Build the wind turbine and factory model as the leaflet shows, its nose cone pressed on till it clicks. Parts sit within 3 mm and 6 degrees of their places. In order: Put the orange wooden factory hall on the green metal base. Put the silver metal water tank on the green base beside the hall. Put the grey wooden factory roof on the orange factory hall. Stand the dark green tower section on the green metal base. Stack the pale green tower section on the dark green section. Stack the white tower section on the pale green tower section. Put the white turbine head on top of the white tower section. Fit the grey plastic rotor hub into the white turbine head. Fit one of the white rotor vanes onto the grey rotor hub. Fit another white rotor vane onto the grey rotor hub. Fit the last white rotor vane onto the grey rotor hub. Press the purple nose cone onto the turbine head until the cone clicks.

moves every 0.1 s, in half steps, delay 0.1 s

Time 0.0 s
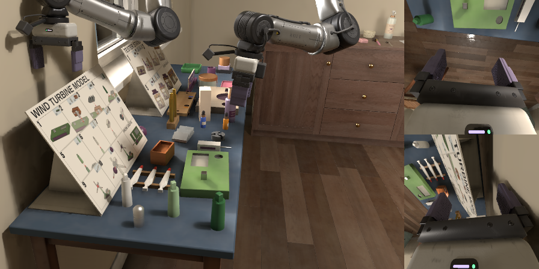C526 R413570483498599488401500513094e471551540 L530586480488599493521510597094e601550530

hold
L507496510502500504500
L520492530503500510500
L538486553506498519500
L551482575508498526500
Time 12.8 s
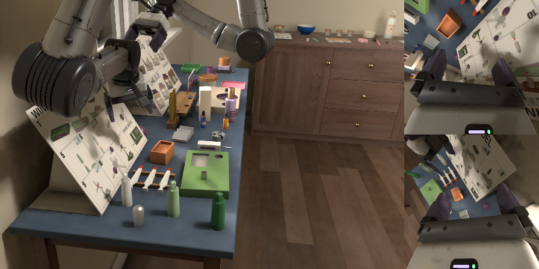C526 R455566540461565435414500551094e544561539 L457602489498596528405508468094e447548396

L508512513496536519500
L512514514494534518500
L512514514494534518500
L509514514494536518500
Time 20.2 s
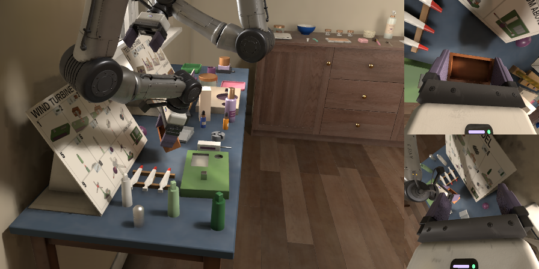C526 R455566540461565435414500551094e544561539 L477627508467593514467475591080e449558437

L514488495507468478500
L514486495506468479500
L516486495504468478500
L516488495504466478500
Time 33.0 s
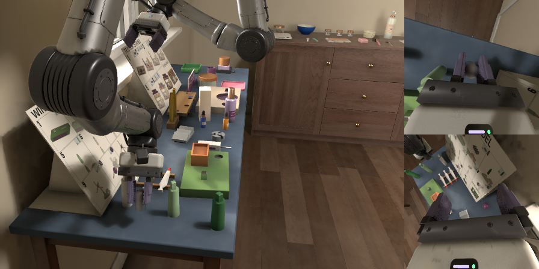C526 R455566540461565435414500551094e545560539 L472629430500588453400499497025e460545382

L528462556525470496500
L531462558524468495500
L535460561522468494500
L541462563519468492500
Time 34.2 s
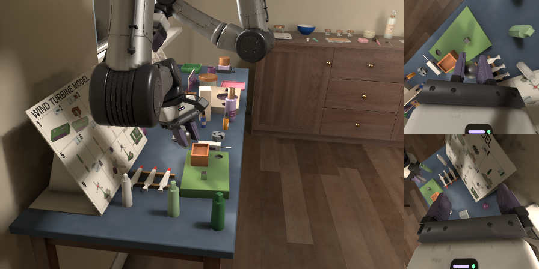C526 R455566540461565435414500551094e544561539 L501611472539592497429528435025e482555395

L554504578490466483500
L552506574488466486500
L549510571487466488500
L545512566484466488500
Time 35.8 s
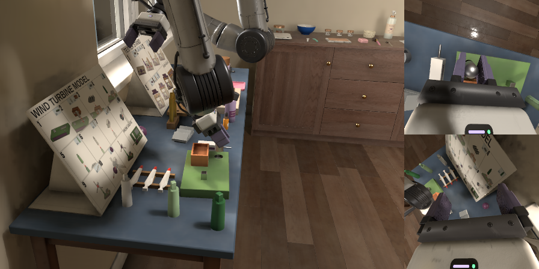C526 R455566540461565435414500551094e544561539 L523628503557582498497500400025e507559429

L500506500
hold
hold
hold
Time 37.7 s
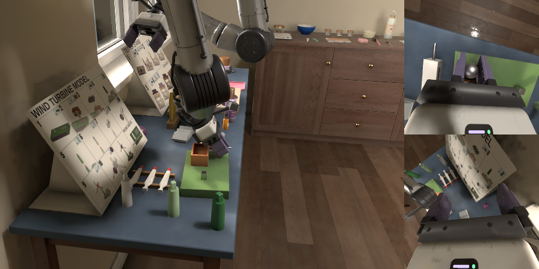C526 R455566540461565435414500551094e544561539 L523636503557582498497500400025e505560432

hold
hold
hold
hold
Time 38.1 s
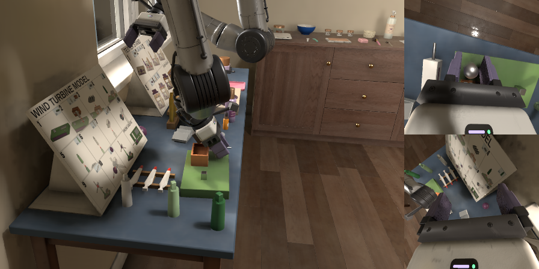C526 R455566540461565435414500551094e544561539 L523636503557582499497500400040e506560432

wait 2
L500476500
L499454502e503498480
L496444505506504505500
L494448508513508512500
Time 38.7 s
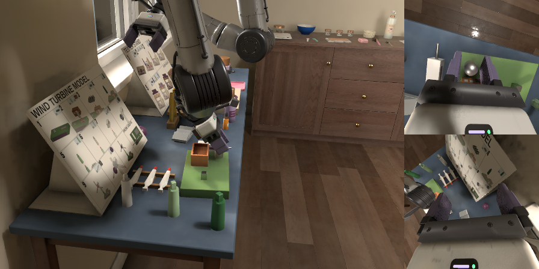C526 R455566540461565435414500551094e544561539 L523630503557582499497501400040e506560428

L493464510520512517500
L493480510523516522500
L489490512525518526500
L489492512525518526500
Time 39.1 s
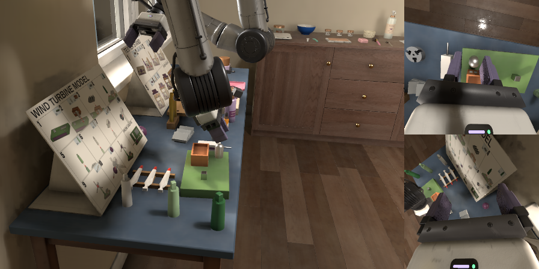C526 R455566540461565435414500551094e544561539 L521623505545589507486514402040e506559423

L489494512524520525500
L489494512522520527500
L489494514522522527500
L489494514521522526500
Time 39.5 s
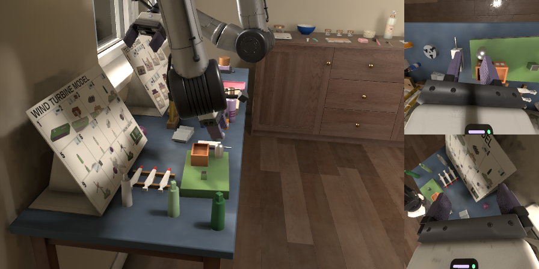C526 R455566540461565435414500551094e544561539 L519622508529594517469526409040e503559420

L486496515520522527500
L486498515518522529500
L488498513518524529500e478504496
L486498515517524528500e477504498
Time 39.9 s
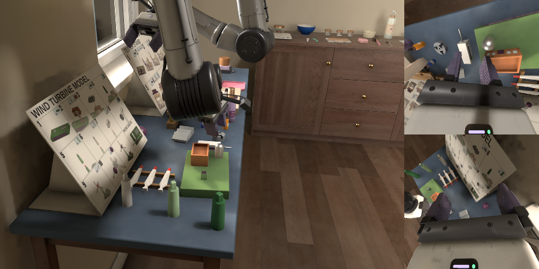C526 R455566540461565435414500551094e544561539 L516621511514595527449530420040e500560419

L486500515517524528500e480504500
L488500516514524528532e483504502
L488500513514524528500
L486500515513524530500
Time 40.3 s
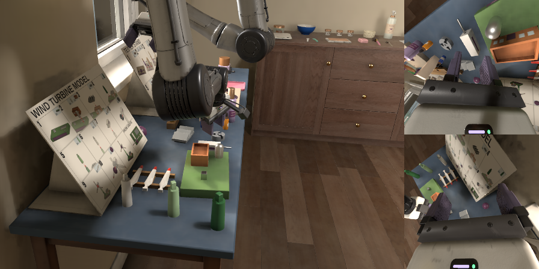C526 R455566540461565435414500551094e544561539 L514621514500593537430526434040e496561419

L488502513511526528500
L488500516511526528500
L486500515511526528500
L489500514510526530500
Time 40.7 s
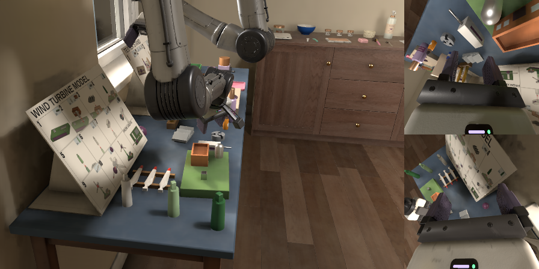C526 R455566540461565435414500551094e544561539 L511621517489588546414515450060e493561420

L489500514510526530500
L488500516508526529500e476504512
L489500514507526530500e473504512
L488500516507526530500
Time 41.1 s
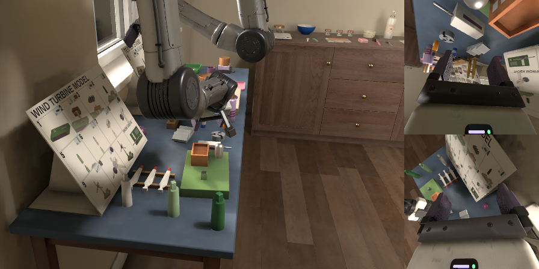C526 R455566540461565435414500551094e544561539 L509621520480582554405498468072e488562422

L491500516506526529500
L489500514506526529500
L489500514506526529500
L490500513506526529500
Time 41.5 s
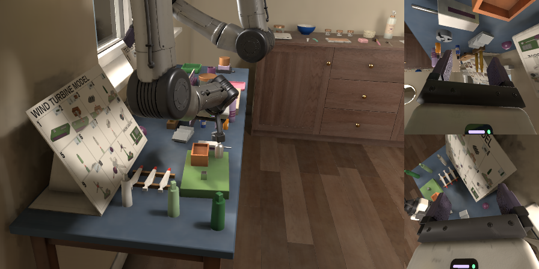C526 R455566540461565435414500551094e544561539 L506621524474574562404478486072e484563425

L490500513503526530500
L489500514503526530500
L491500516503526530500
L491500516504526531500
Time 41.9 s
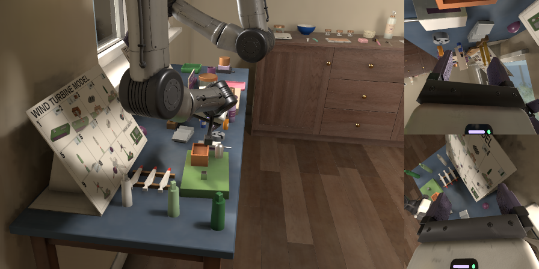C526 R455566540461565435414500551094e544561539 L504621526471566569409458503072e480563427

L492498514503526530500e471500518
L490500513502526531500
L489500514502526531500
L492502514500528530500
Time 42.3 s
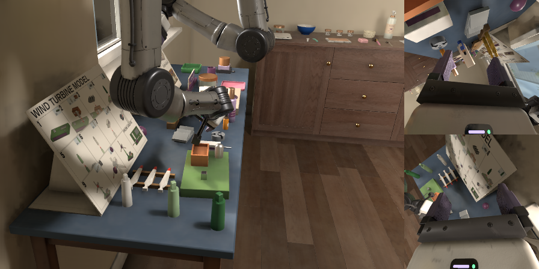C526 R455566540461565435414500551094e545560539 L502621529471558576423438518072e474563431

L492500514500526530500
L492500514500526530500
L493500512500526530500
L492500514500526530500
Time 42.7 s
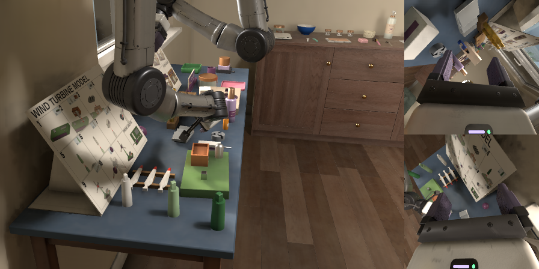C526 R455566540461565435414500551094e545560539 L501621532474552581443424531072e470563434

L492500514500526530500
L495500514500526530500
L493502512499526532500e469496522
L493502512498526529500
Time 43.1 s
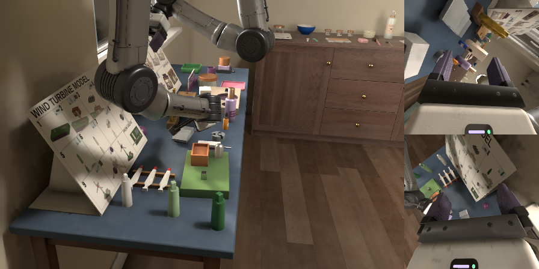C526 R455566540461565435414500551094e545561539 L500621535479547586468414539072e464562438

L494500508500516517500
hold
hold
L500500500500500500500
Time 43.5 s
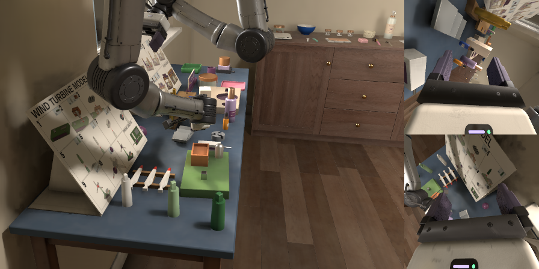C526 R455566540461565435414500551094e544561539 L499621536482545588482411542072e462562439

L499500502500502503500
L498500506498510513500
L494502511498520523500
L492502514498526529500
